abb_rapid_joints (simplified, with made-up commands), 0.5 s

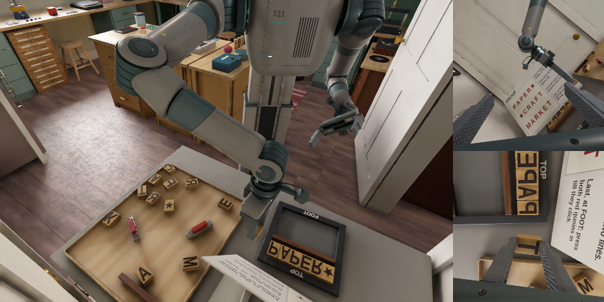R joints 87 26 -113 94 -95 67 14, 610 -129 930, 0 -1 -100, 82 -58 1, 44. L joints -42 14 -4 138 111 -21 36, 360 128 1059, 83 -54 15, -32 -67 -67, 128. Torso joints 845. Base. Camera 968 -223 1530, -75 1 -66, 0 100 2
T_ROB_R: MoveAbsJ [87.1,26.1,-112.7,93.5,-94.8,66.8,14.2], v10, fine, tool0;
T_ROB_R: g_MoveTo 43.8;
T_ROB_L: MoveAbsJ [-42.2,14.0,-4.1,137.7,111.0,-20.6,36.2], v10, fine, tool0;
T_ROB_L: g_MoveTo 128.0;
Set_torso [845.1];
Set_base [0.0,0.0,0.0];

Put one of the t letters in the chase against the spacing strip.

T_ROB_R: MoveAbsJ [82.9,7.3,-110.7,80.6,-94.6,67.8,11.9], v300, fine, tool0;
T_ROB_R: g_MoveTo 34.0;
T_ROB_L: MoveAbsJ [-42.3,13.6,-3.8,137.3,111.4,-21.3,35.6], v10, fine, tool0;
Set_torso [847.8];
